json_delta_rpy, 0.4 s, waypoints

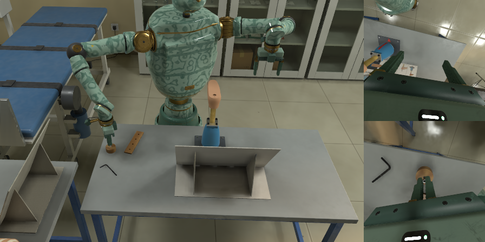R 312 -506 775, 2 -1 -100, -100 4 -2, 8. L 460 259 1081, 1 0 -100, 43 90 1, 100. Base. Camera 1544 -666 1868, -71 32 -62, 40 92 1

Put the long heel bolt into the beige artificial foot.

{"right": {"position": {"x": 2.6, "y": 6.1, "z": 41.2}, "rotation": {"roll": -0.1, "pitch": 0.0, "yaw": -1.3}, "grip": 0.00}, "left": {"position": {"x": 0.0, "y": -0.1, "z": 0.0}}, "base": {"forward": 0.1, "left": 0.1, "turn_left": 0.0}}
